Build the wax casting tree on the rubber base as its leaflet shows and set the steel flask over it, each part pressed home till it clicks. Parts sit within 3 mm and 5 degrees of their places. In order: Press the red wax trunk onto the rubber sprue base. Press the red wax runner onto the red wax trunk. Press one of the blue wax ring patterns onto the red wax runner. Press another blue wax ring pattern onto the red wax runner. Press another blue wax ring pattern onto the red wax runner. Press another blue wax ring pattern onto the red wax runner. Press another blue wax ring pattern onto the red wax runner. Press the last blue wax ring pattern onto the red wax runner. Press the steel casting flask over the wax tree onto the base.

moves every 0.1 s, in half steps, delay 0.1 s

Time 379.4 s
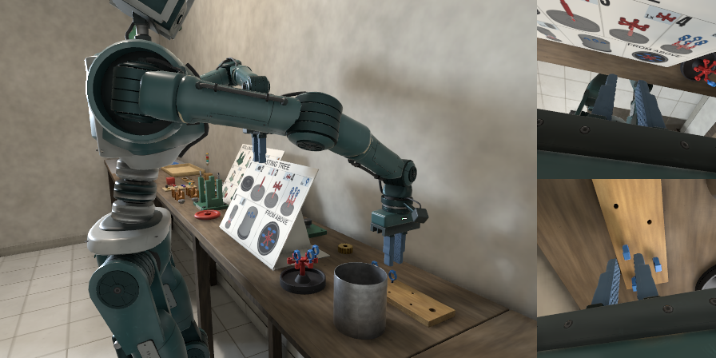C511 R571591447500600501411500455019e518505404 L491538515500600500546500411025e467465585

R500520500
R500540500
R500548500498498500500
R500544500
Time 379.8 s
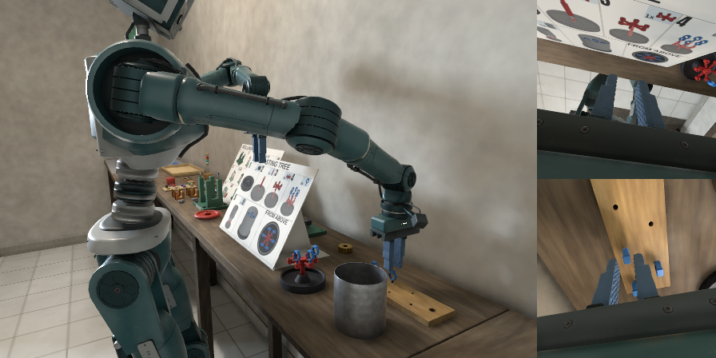C511 R571595447500600500411500455019e517508406 L491538515500600500546500411025e467465585

R500526502
R500510500
R500500500
R500500500500500500480
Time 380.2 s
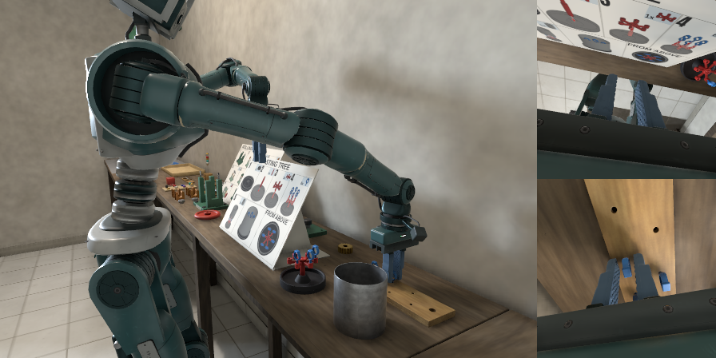C511 R571601447500600500411500454019e516512409 L491538515500600500546500411025e467465585

hold
hold
hold
hold
hold
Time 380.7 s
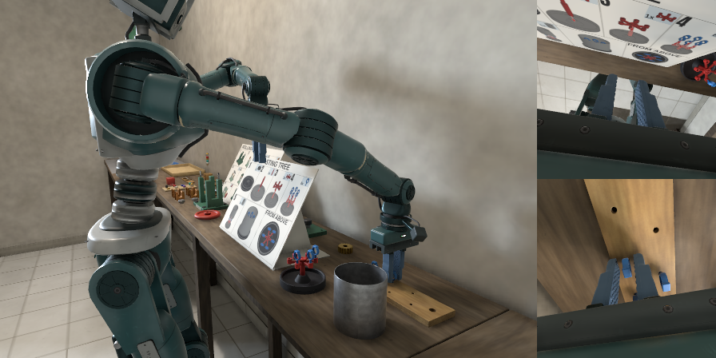C511 R571601447500600500411500454016e516512409 L491538515500600500546500411025e467465585

hold
hold
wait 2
R498470500
R494438501
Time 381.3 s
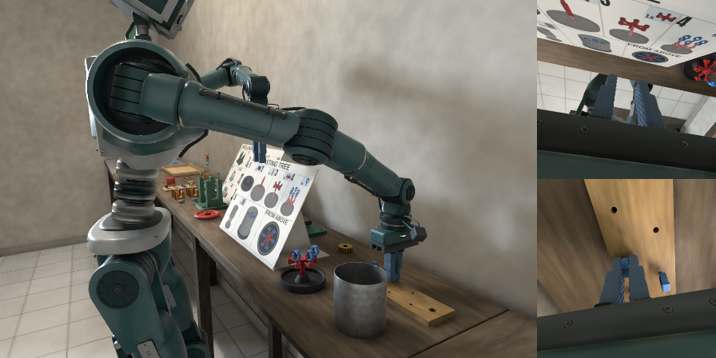C511 R571601447500600500411500454008e516512409 L491538515500600500546500411025e467465585

R474422508
R451422516500498500500e504434452
R427434522500496502500e500438455
R410448527500496502500
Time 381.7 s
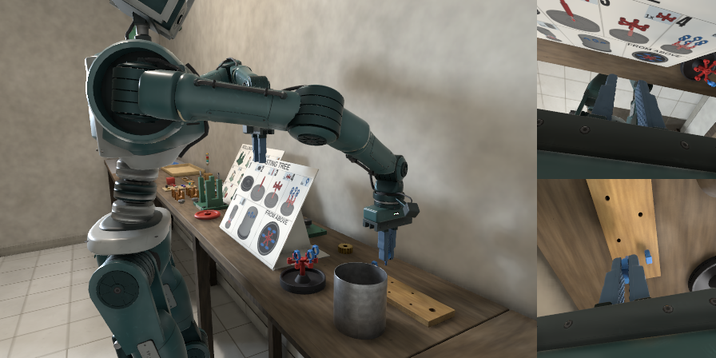C511 R565586449501600500411501454008e518500400 L491538515500600500546500411025e467465585

R404456528
R404458528500496502500
R405460530500496502500
R405462532500496502500
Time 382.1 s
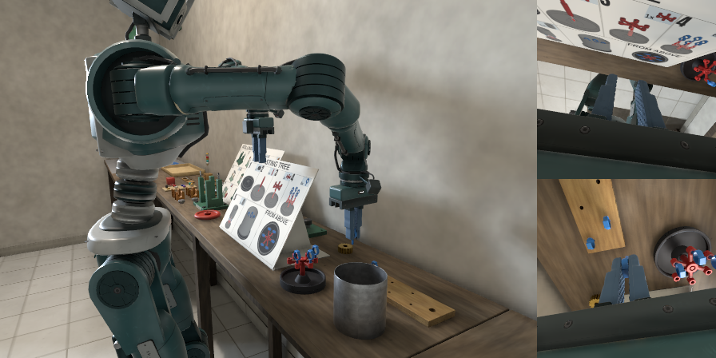C511 R545576455501600500413501451008e517491393 L491538515500600500546500411025e467465585

R405470530
R410486529500496500500
R440516520e505500519
R470540509
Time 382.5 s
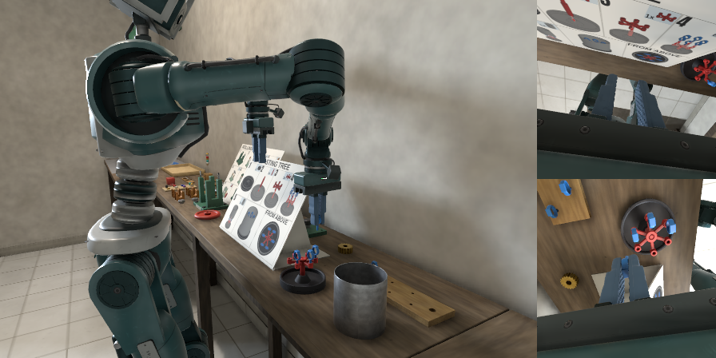C511 R525570462501600500414501449008e517487394 L491538515500600500546500411025e467465585

R491534503
hold
hold
hold
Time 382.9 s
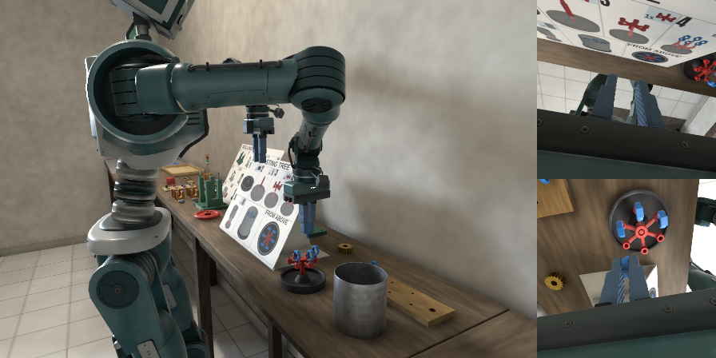C511 R521575463500600500414500449008e518489396 L491538515500600500546500411025e467465585

R502526502
R502550502
R500552500
R502542500
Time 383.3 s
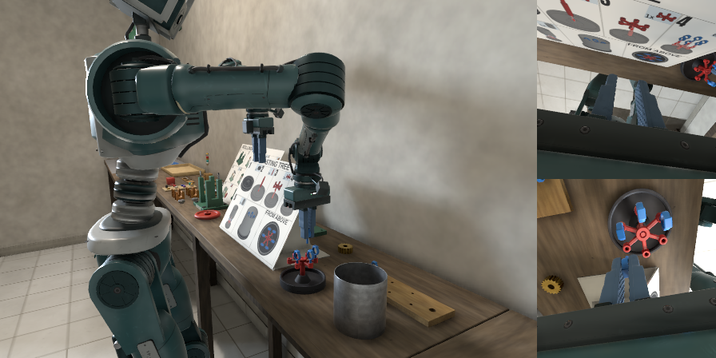C511 R521581464500600500414500449008e518492397 L491538515500600500546500411025e467465585

R500534500
R500530500
R500528500
R500530500
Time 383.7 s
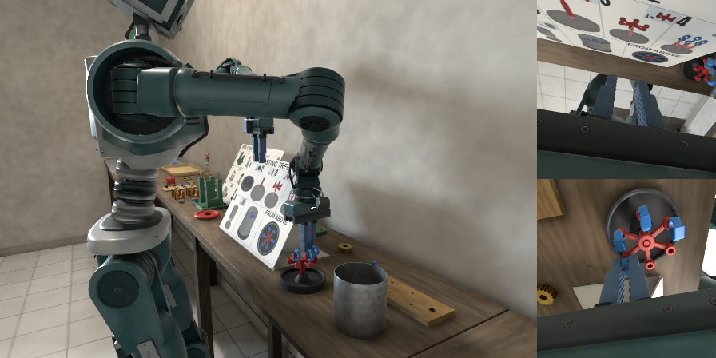C511 R522588464500600500414500449008e518497399 L491538515500600500546500411025e467465585

R498530500
R498528498
R498518498
R498508498
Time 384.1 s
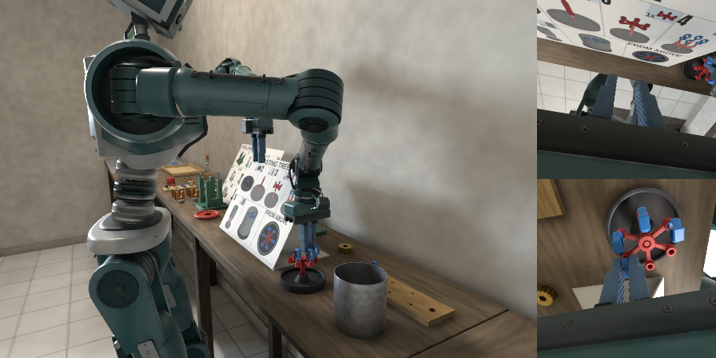C511 R522588464501600499414500449008e518497400 L491538515500600500546500411025e467465585

R498498498
R500490498
R500490500
hold
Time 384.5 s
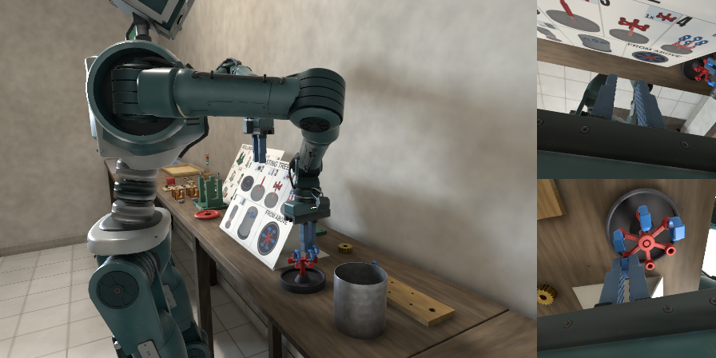C511 R522588464500600500414500448008e518497398 L491538515500600500546500411025e467465585

hold
hold
R500502500
R500506500500500500510
R500504500500500500507
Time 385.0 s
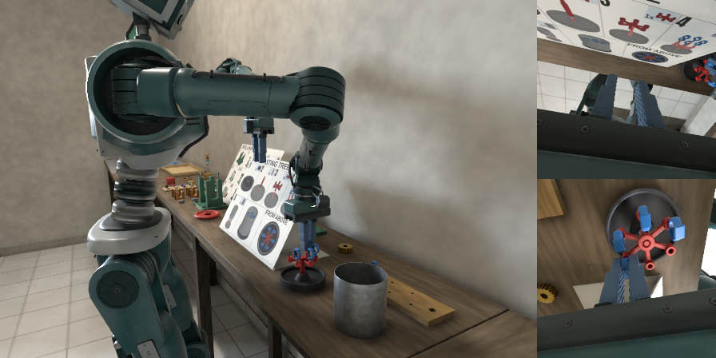C511 R522587464500600500414500449008e518496398 L491538515500600500546500411025e467465585

hold
hold
hold
hold
R500474500
